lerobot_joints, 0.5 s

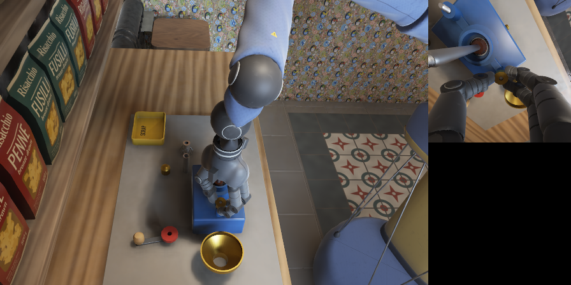R joints 114 24 -116 95 -72 20 37, 816 -91 132, 0 1 -100, -53 85 0, 15, tips 0 -19 175, 15 18 177, -15 17 177. Torso joints 592. Camera 1049 344 843, -29 -63 -72, -93 36 7
{"j1.pos": 113.7, "j2.pos": 23.7, "j3.pos": -115.7, "j4.pos": 94.6, "j5.pos": -72.3, "j6.pos": 20.0, "j7.pos": 37.5, "grip.pos": 10, "thumb_x.pos": 0.0, "thumb_y.pos": -19.4, "thumb_z.pos": 175.4, "index_x.pos": 15.2, "index_y.pos": 18.5, "index_z.pos": 177.3, "middle_x.pos": -15.2, "middle_y.pos": 17.0, "middle_z.pos": 176.9, "t1.pos": 592.0}

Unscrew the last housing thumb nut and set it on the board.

{"j1.pos": 118.2, "j2.pos": 21.3, "j3.pos": -123.1, "j4.pos": 95.3, "j5.pos": -65.4, "j6.pos": 23.6, "j7.pos": -17.6, "grip.pos": 0, "thumb_x.pos": 0.0, "thumb_y.pos": -1.6, "thumb_z.pos": 168.0, "index_x.pos": 15.2, "index_y.pos": 4.2, "index_z.pos": 172.0, "middle_x.pos": -15.2, "middle_y.pos": 3.8, "middle_z.pos": 171.8, "t1.pos": 591.6}
